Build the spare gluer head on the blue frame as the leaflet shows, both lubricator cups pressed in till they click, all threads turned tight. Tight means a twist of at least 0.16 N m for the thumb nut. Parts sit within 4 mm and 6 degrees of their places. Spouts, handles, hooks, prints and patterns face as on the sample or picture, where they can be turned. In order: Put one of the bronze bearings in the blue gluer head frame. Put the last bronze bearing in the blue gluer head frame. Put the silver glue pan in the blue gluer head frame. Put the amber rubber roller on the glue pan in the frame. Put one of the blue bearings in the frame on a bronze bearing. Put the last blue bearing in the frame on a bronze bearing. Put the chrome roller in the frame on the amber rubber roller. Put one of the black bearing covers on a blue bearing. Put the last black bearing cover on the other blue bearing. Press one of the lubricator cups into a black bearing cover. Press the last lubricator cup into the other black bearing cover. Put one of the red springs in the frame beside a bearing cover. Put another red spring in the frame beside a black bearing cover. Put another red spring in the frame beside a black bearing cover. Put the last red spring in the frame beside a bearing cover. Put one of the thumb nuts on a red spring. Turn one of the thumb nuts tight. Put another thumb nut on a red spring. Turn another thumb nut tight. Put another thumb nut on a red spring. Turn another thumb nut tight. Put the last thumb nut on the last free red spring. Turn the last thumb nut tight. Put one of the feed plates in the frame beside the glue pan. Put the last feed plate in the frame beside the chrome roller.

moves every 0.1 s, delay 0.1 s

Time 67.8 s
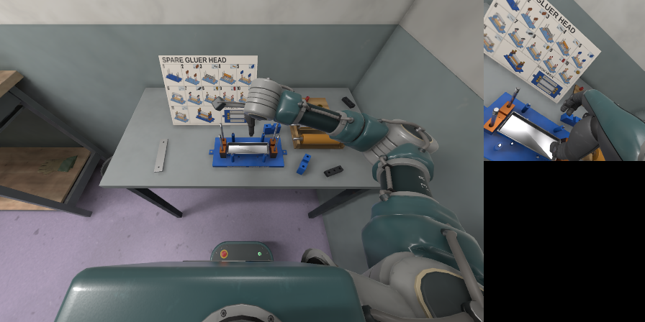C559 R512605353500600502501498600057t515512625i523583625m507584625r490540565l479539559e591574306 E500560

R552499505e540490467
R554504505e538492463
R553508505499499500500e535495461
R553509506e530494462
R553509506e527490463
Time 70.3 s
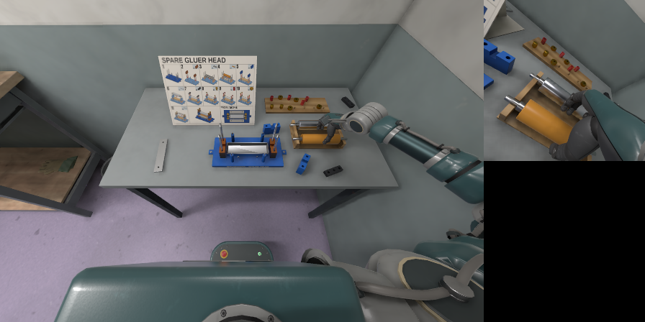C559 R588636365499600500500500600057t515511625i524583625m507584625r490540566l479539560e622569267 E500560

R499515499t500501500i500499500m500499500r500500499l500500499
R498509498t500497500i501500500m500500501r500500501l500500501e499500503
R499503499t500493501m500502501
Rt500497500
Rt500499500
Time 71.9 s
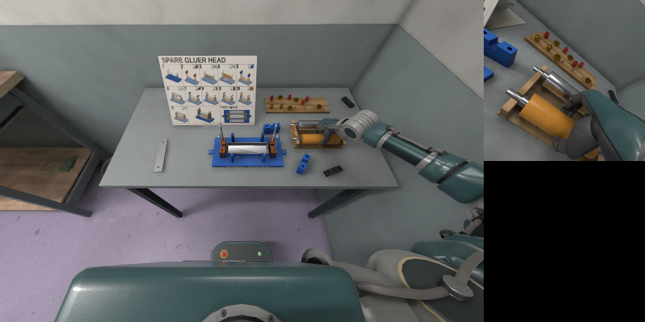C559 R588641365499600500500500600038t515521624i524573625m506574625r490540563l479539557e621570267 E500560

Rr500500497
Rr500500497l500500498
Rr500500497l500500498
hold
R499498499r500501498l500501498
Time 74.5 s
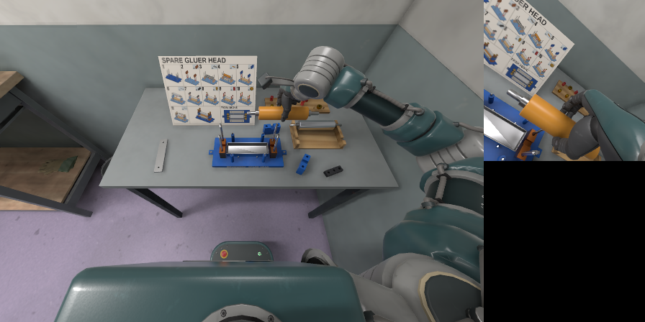C559 R533595356500600500500500600038t515521625i523573626m505573625r490542556l478542551e606566294 E500560

R450506492e467506528
R458519493e471513520
R468529494e479517511
R481536495e487519503
R491536497e496519497
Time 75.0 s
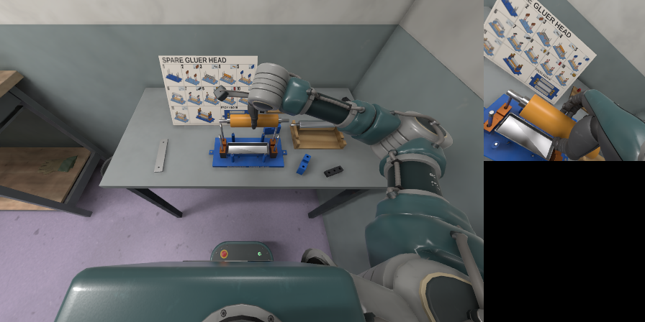C559 R511603353500600500500500600038t515521624i523573626m505573625r490543556l478542550e590571307 E500560

R497535499e500517494
R499533499e501516493
R500531499e501514493
R499530499e501514493
R499525499500500500500e500511495
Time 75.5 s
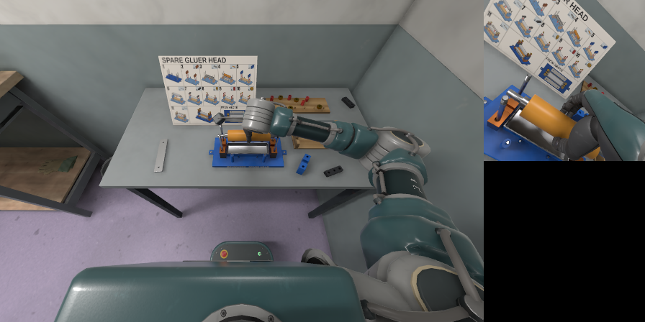C559 R509622352500600500500500600038t514521624i523573626m505573625r490543556l478542550e589580304 E500560

R499517499e500508496
R499508499e500504498
R499501499e500501499
Re501499500
hold
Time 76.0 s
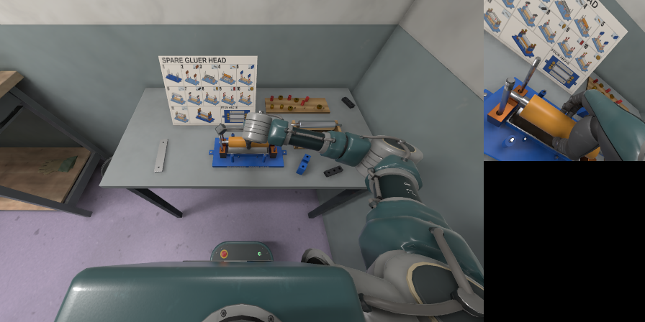C559 R509631352500600500500500600038t514521624i523573626m505573625r490543556l478542550e589584303 E500560

hold
R499500499
R498502499
R498505499
R499506499
R499506499
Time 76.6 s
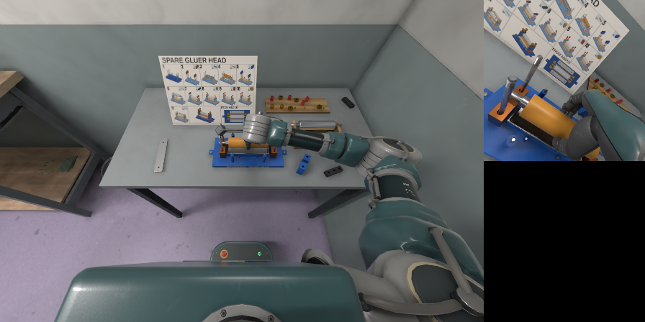C559 R508632352500600500500500600038t514521624i523573626m505573625r490543556l478542550e588585302 E500560

R499504499
hold
hold
hold
R499499499
R499501499
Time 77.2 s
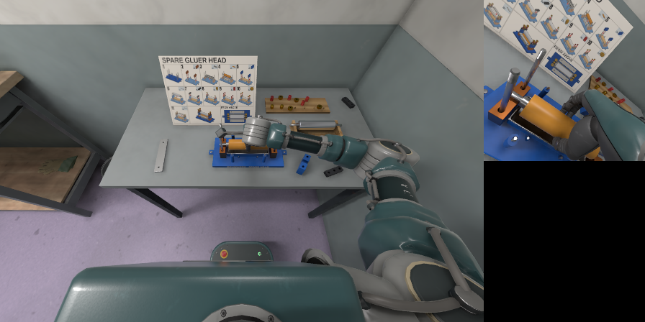C559 R508634352500600500500500600038t514521624i523573626m505573625r490543556l478542550e588586302 E500560

R499503499
R500504499
R500505499
R500504500t502532490i499483495m500484495
R499502499t500511498i500494499m500494499
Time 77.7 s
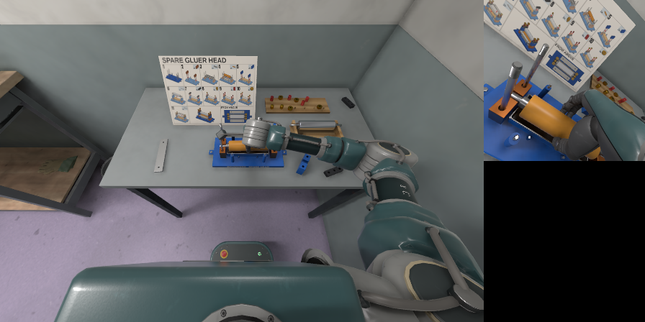C559 R508637352500600500500500600038t514520624i523573626m505573625r490543556l478542550e588587302 E500560

Rt500499500i500501500m500501500
Ri500502500m500501500
Rt500499500i500502500m500502500
Rt500499500i500502500m500502500
Rt500495500i500505500m500505500r500499501l500499501
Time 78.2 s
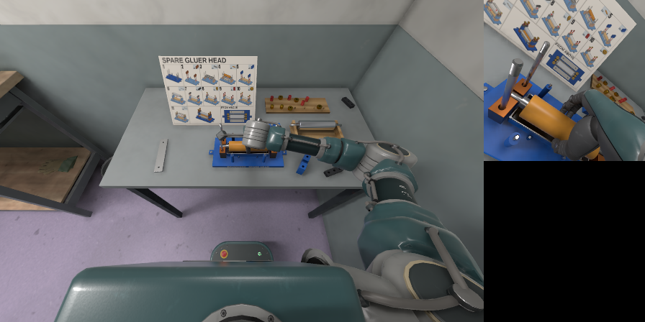C559 R508637353500600500500500600043t514517625i523575626m505575626r490543556l478542550e588587302 E500560

Rt501491500i500509500m500509500r500498504l501497503
Rt501494500i500506500m501507500l500499504
Rm501502500r500499507l500499503
Rl500500505
Rt500501500r500500504
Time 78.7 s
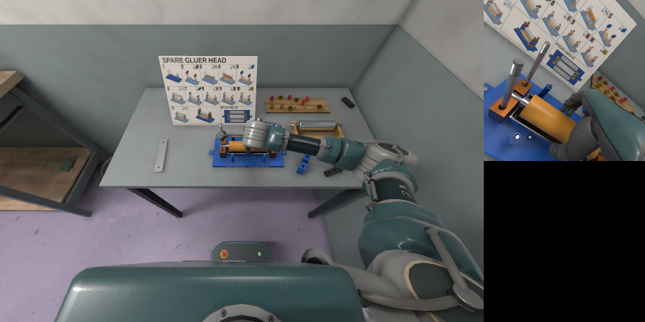C559 R508637352500600500500500600058t515510625i523583626m506584626r490541561l478540554e588587302 E500560

Rr500500502l501500504
hold
Rr500500501
R499498500
R499491499
R499481499
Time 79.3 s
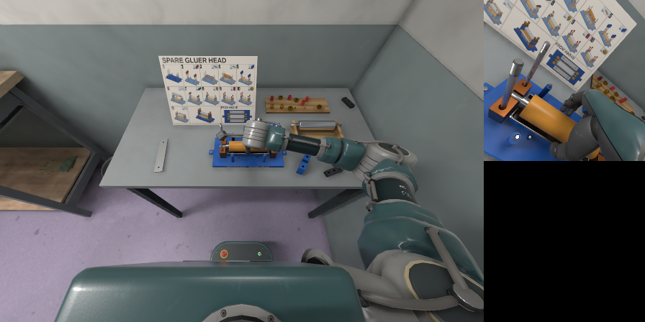C559 R508637353500600500500500600057t515511625i523583626m506583626r490540566l479539560e588587302 E500560

R500470499e503485506
R499461499t500497500i501503500m500503500e502481508
R499457499t500491500i501508500m500509500e501481508
R499456499t500486500i500513500m500514500e500481508
R501457498500501500500t500486500i500513500m500514500e501480507
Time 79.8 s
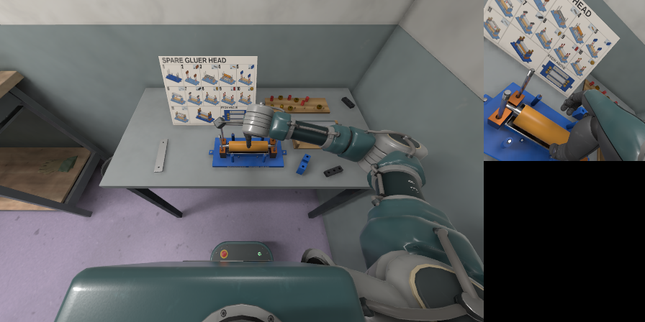C559 R508621352500600500500500600065t515507625i524587626m506587626r490540566l479539560e589580305 E500560

R506458496500502500500m500509499
R520467491500506500500
R534477487500509500500
R545490483500511500500
R550499481500511499500
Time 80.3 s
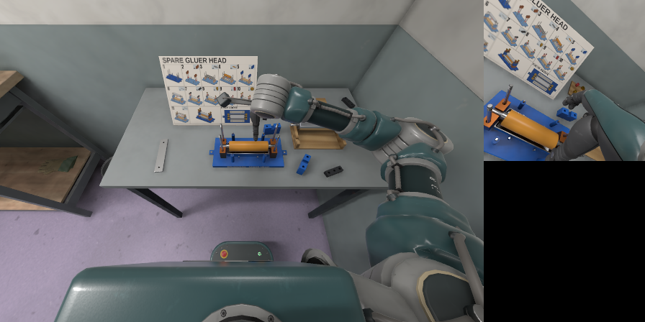C559 R517603349499600501507499600092t515493625i524600626m506601625r490540566l479539560e595572304 E500560

R551506480500511499500e538494463
R551508481500512500500e537492459
R550511481499512500500e535492456
R549513481499511499500
R545520482500511499500
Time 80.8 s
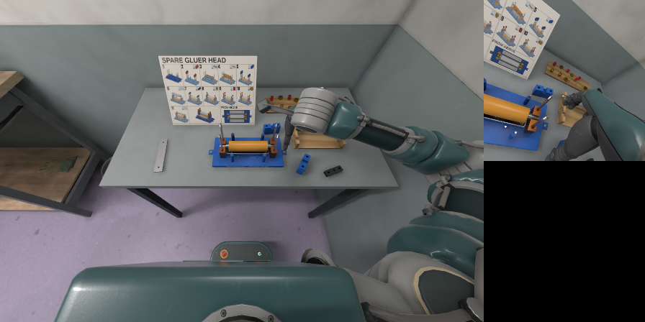C559 R543606340499600500528500596092t515493625i524600626m506601625r490540566l479539560e613568285 E500560

R540529484500512500500
R531539488500512500500
R522544492500511499500
R512539495500508499500
R505529497500505500500
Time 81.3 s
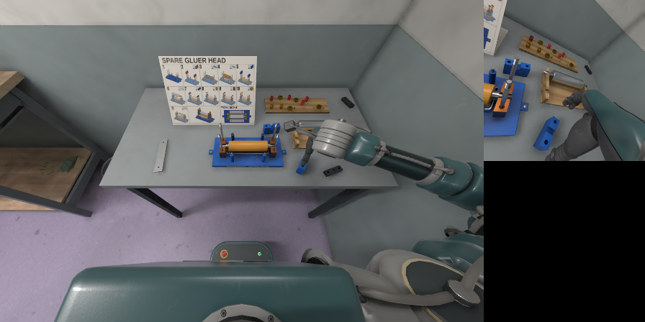C559 R562622334500600500547500588092t515493625i524600626m506601625r490540566l479539560e621568268 E500560

R500515498500503500500
R499505499
hold
hold
R500502500500499500500
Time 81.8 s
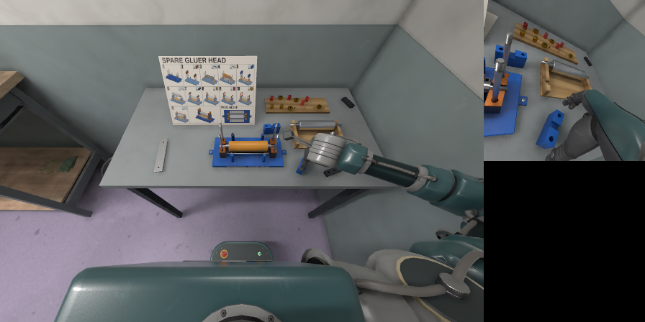C559 R564630333500600500551500586092t515493625i524600626m506601625r490540566l479539560e621571267 E500560

R501507501
R502514502500498500500
R502518503t500501500i500498500m500497501
R501520502t500503500i500496500m500495501e500502500
R500517500t500503500m500496500
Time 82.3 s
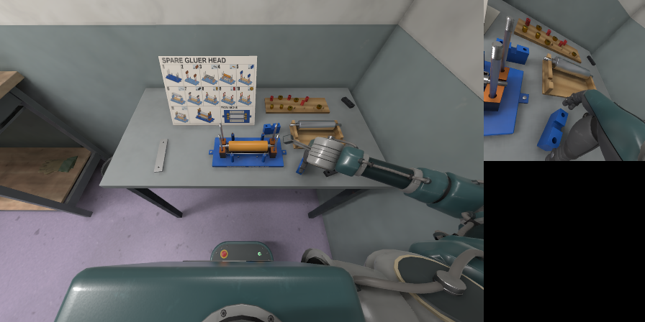C559 R565638335499600500550500587088t515495625i524597626m506598626r490540566l479539560e621573267 E500560

R499511499t500503501i499500500m500499500
R499507499t501517502i499493501m500492500r500500498l500500498
Rt500501500i500499500m500499500r499500500l500499500
Rt500514501i500493501m500492500r500500499l500500499
Rt500520500i500491501m500490499r500500497l501500497
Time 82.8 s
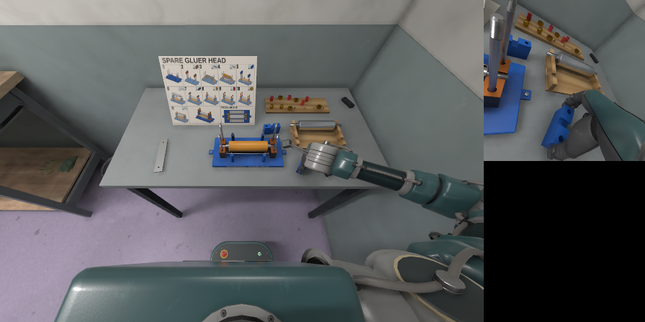C559 R565641335499600500550500587073t515504626i523593626m506592626r490540565l479539559e620574267 E500560

Rt502535496i499483500m500483498
Rt502537494i499481499m499481497r500500497
Rt502537493i499480499m499480496r500500497l500500498
Rt502537493m499479496l500500498
Rt502538493m500480497r500500497l500501498
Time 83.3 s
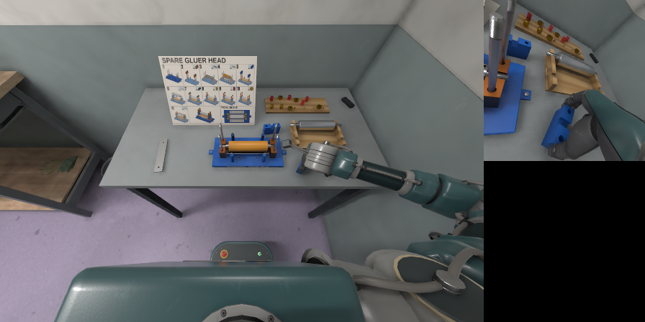C559 R565642335499600500550500587068t515507626i523590626m506590625r490540561l479539555e620574267 E500560

Rm500481497r500501497l500501498
hold
R498496499500499500500l500501498
R498491499r500501499
R496480501500497500500
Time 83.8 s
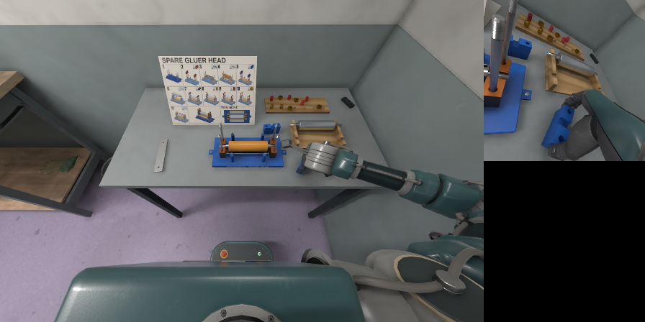C559 R565641335499600500549500587068t515507626i523590626m506590625r490541557l478541552e620574267 E500560

R491467504500493500500
R484457508501490499500r499501499l500501499
R478454512501488499500
R473455515500486500500
R470457516500486500500
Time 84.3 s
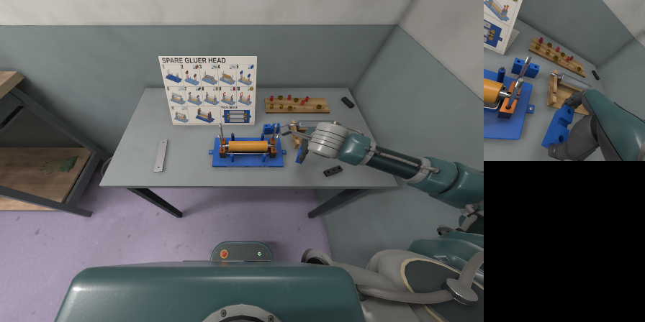C559 R558622339500600501535499594068t515507626i523590626m506590625r490542556l478542551e620570270 E500560

R469459517500487500500e490492526
R468459517500487500500
R468462518500486500500
R467467517500486500500
R471478515500489500500
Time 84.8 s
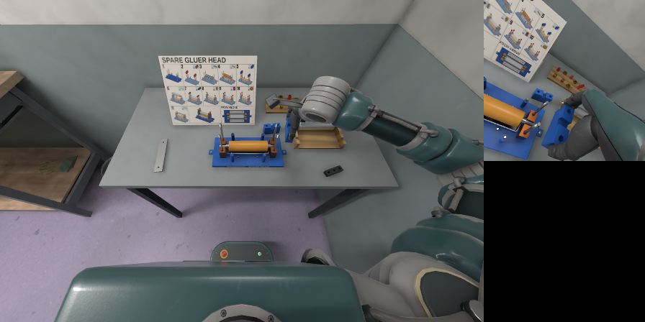C559 R542602348500600500510500599068t515507626i523590626m506590625r490542556l478542551e614566284 E500560

R479491511500492500500
R488500506
hold
R499500499501500501500
hold
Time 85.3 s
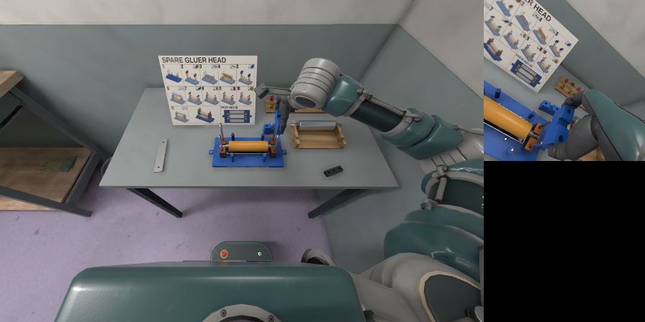C559 R535599352500600500501500600068t515507626i523590626m506590625r490542556l478542551e608566292 E500560

hold
R498499499
hold
hold
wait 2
R499503499
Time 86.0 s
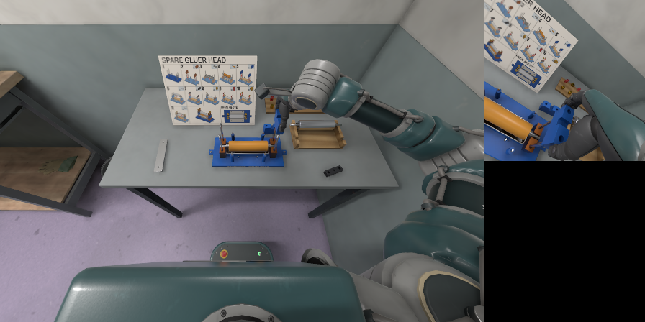C559 R535599352499600500501500600068t515507626i523590626m506590625r490542556l478542551e608566291 E500560

R499506499500499499500
R500508499
R500507499
R499506499
R499505499
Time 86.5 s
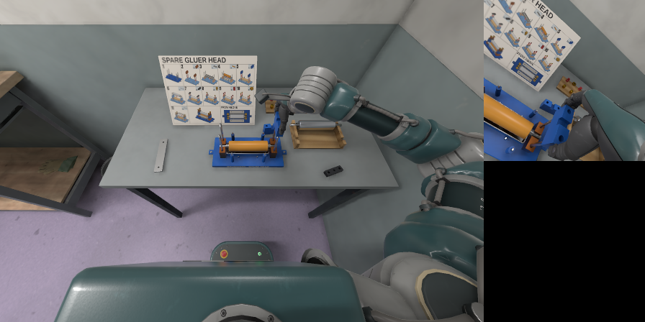C559 R535602352500600500500500600068t515507626i523590626m506590625r490542556l478542551e609568291 E500560

hold
R499500499
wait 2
R499506499t502532496i499485500m500484498
R499514499500500501500t501527497i499487500m500486499
R500519498500500505500t501523498i499489500m500488499r500501500
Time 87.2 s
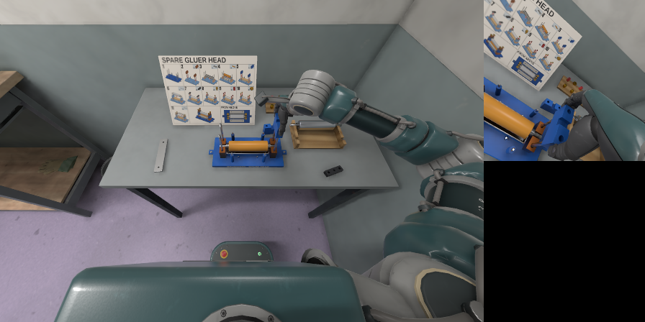C559 R535605352500600500500500600068t515507626i523590626m506590625r490542556l478542551e609569290 E500560

R501520498500500509500t501521499i499491500m499489499e511505483
R502517499500500514500t501519499m500490499e515503477
R503514499501500518500t501517499i500492500m500491499e516502473
R503511499501501520500i500493500
R503512499500500520500t501517500m500492500
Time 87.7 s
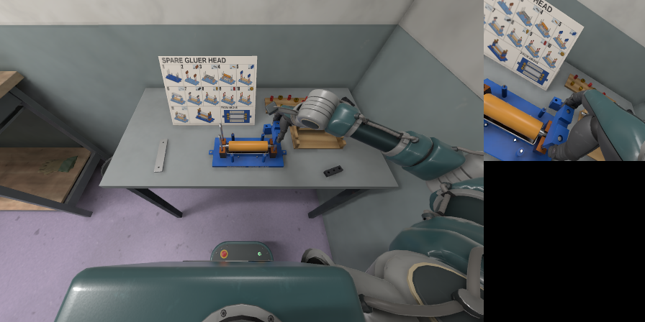C559 R535614352481598500500500600069t515506626i523590626m506590625r490543556l478542550e614572281 E500560

R502515499500500517500t501516500
R501518499500500512500
R500521499500500504500t501518499i500491500m500490499
R499521499500500497500
R498516499t500518499
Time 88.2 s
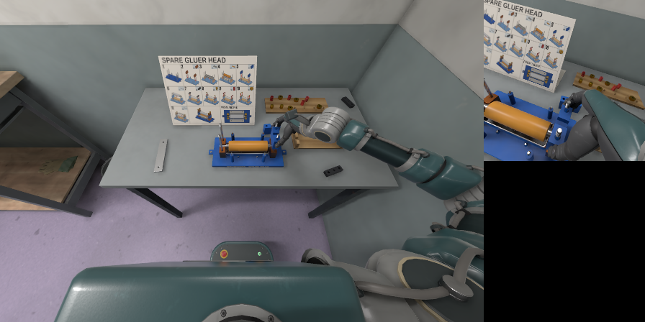C559 R535623352458591500500500600070t515506626i524590626m507590625r490543556l478542550e618574273 E500560

R499509499500500498500t500513499i499494500m500493499
Rt500505500i500498500m500498500
R499503498500500499500t500500501i500501500m500501500
Rt500499500i500502500m500502500
Rt500499500i500502500m500502500
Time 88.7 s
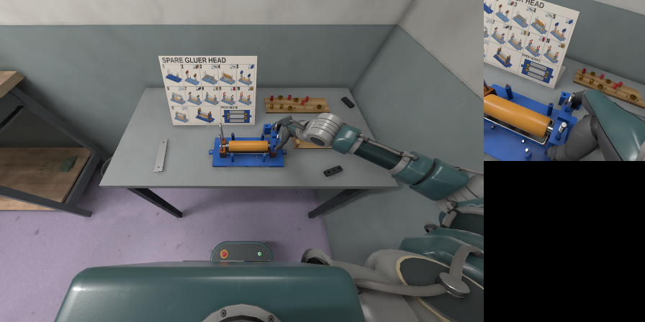C559 R536627353461592500500500600072t516504625i524591625m507591625r490543556l478542550e617576274 E500560

Rt500498500i500502500m500502500
Rt500497500i500504500m500503500
Rt500497500i500504500m500505500r500498502l500499502
Rt500496500i500503500r500499503l500499503
Rt499496499i500502500m499503500r500498507l501498506
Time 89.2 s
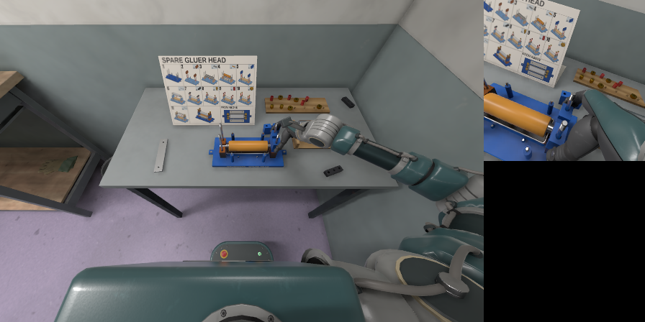C559 R535628352462592500500500600083t516499625i524597626m507597625r490542558l478541552e617576273 E500560

Rl501499503
Rt500498499r500500504
Rr500500502l500500502
Rt500499500r500500502l500500503
Rl500500502
Rr500499501l500500502
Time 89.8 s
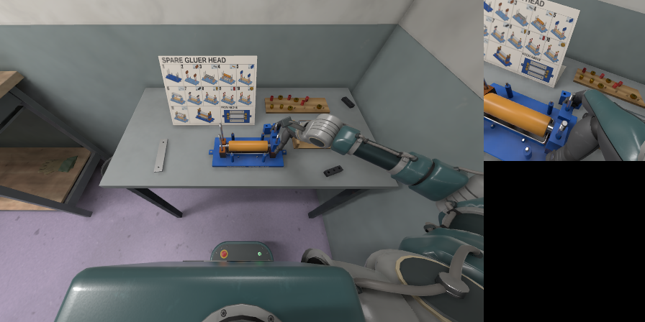C559 R536628352462592500500500600087t515496624i524598626m506598625r490541565l478540558e617576273 E500560

hold
Rr500500501
R500499499l501499501
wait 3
Rt500505500i500496500m500494501
hold
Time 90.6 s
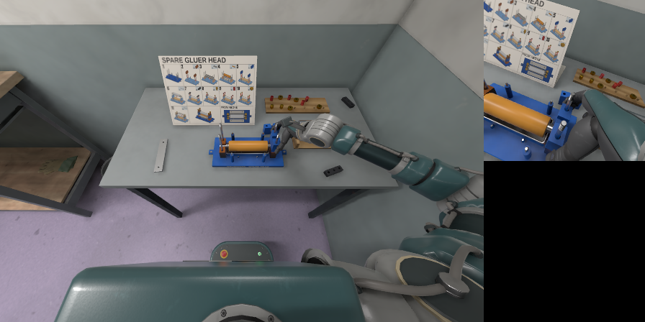C559 R536627352462592500500500600087t515496624i524598626m506598625r490540566l479539560e617576273 E500560

Rt500505500i500496500m500495500
Rt500504500i500496500m500495500
Rt500505500i500496500m500495500
Ri500496500m501500500
Rt499500500i500501500m500500499
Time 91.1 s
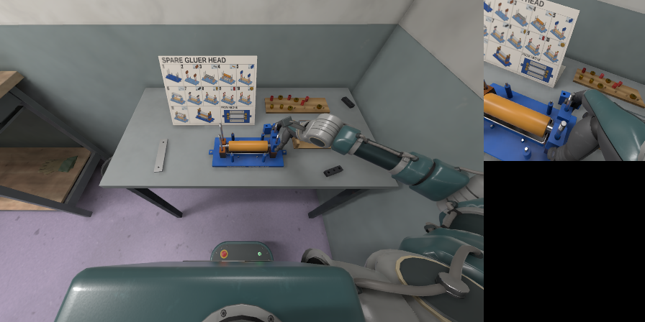C559 R536627352462592500500500600072t515503624i524591626m506591626r490540566l479539560e617576273 E500560

Rt500513500i500494500m500493499r500500498l500500498
Rt501527498i499487500m499486498r500500497
Rt503537494i499481499m500481497r500500497l501500497
Rr500500497
R499498499t503537494i499480499m500480497r500500497l501501497
R499497500500500498500m499479497r500500497
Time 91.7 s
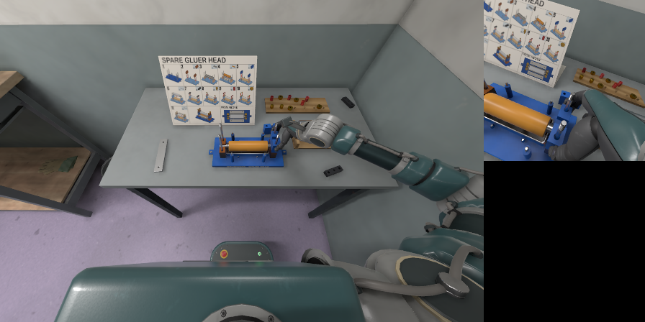C559 R536628352462592500500500600068t515506625i524590625m507590625r490540562l479539557e617576273 E500560

R499497500500500493500r500500497l500500498
R499497499500500492500m499480497r500501497l500500498
R499499499
R500501499r500501498l500501498
R500502499
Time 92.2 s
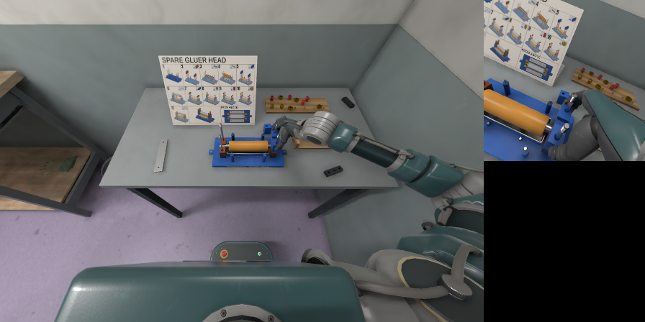C559 R536627352469595500500500600068t515506625i524589625m506589625r490541558l479540553e616576275 E500560

R500502499
R500503499t502538493r499501499l500501499
hold
R500503499
Rr500501499
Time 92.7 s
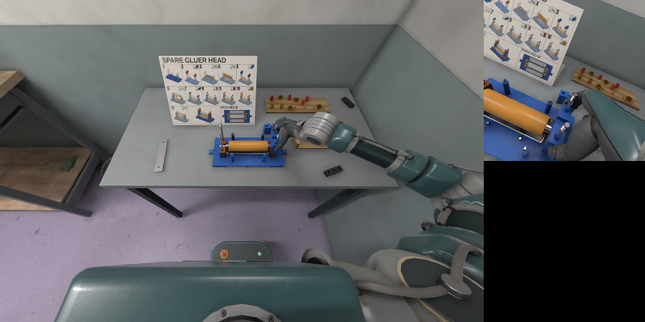C559 R536628353469595500500500600068t516506625i524589625m506589625r490542557l478541551e616576276 E500560

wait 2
Rt501520499i499490500m500490499
Rt500501500i500500501m500499500
Rt500499500i500501500m500501500
Rt500499500i500502500m500502500
R499501498t499499500i500502500m500502500
Rt500499500i500503500m500503500
Rt499492500i500507500m500507500r500498504l500500502
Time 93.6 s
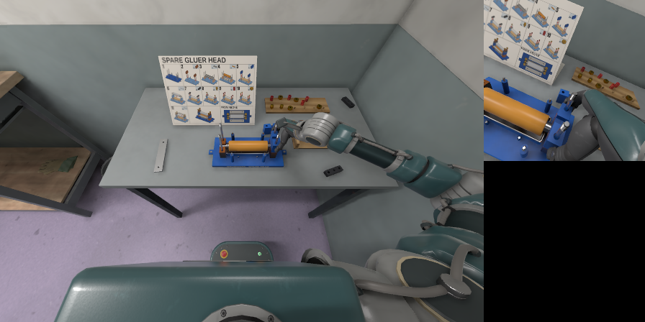C559 R536628352469595500500500600074t516503624i524592626m507592625r490543556l478541551e616577275 E500560

Ri499505500r500499504l500499503
Rt499495500m500503500r500497504l501498506
Rr500499505
Rt500501500l500500503
Rr500501503l500500502
